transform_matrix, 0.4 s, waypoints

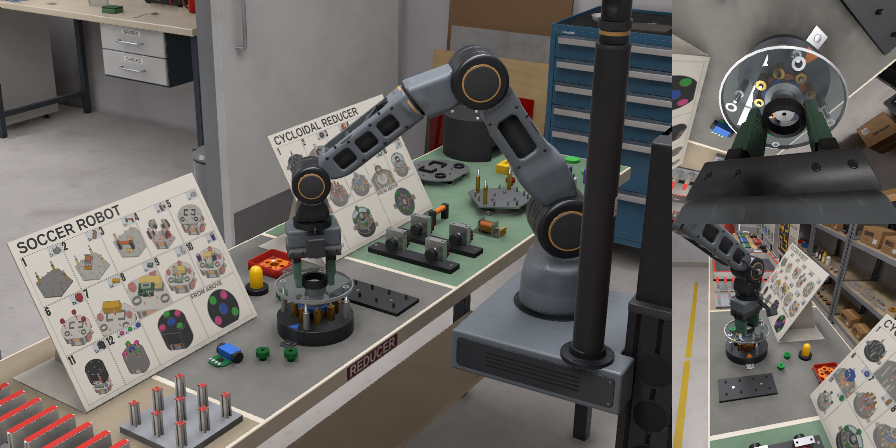R 431 259 106, 0 0 -100, -75 -66 0, 48. Base. Camera -544 1677 899, 51 -78 -37, -84 -54 -2
matrix: 0.664 -0.747 -0.004 0.431 -0.747 -0.664 0.000 0.259 -0.003 0.003 -1.000 0.106; gripper: 0.048
base: 0.000 0.000 0.000

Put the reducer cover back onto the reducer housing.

matrix: 0.664 -0.747 -0.005 0.430 -0.747 -0.664 0.000 0.259 -0.003 0.003 -1.000 0.100; gripper: 0.042
